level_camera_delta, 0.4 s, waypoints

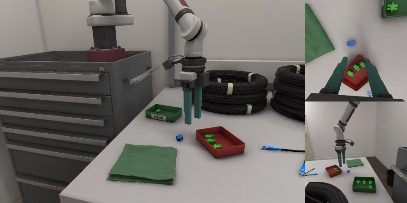R 111 249 588, 2 100 -2, 64 1 77, 44. Camera 1085, -1 32 95, 100 3 0

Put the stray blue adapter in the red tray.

R462509506503469502500
